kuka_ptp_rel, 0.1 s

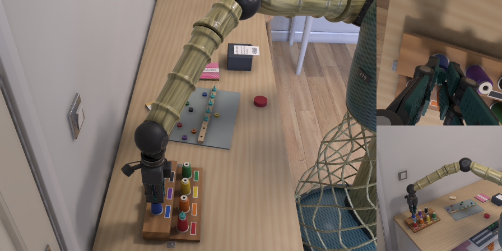R joints 106 -4 40 58 -44 -62 62, 920 102 123, 0 0 -100, -36 -93 0, 13. Torso joints 693. Base. Camera 1066 863 1080, -23 -71 -67, -95 31 0

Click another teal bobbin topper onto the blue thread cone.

PTP_REL {A1 0.06, A2 -0.01, A3 -0.01, A4 0.09, A5 0.02, A6 0.01, A7 0.05}
GRIP(0.0)
